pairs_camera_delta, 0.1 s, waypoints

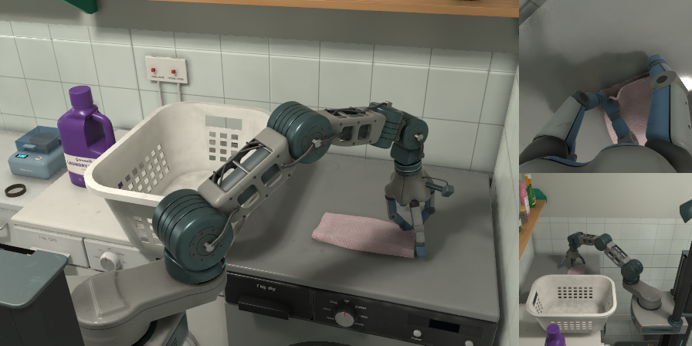R 365 125 1305, 19 83 52, -98 16 11, 0, tips 0 -9 159, 97 0 156, 0 9 159, -97 0 156. Camera 811, -3 -86 -51

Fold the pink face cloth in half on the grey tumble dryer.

position x=+3 y=+0 z=+0 rotation rx=-0.2 ry=-0.2 rz=-0.2 thumb thumb_x=+0 thumb_y=+11 thumb_z=-7 index index_x=+7 index_y=+0 index_z=-4 middle middle_x=+0 middle_y=-16 middle_z=-11 ring ring_x=-8 ring_y=+0 ring_z=-4
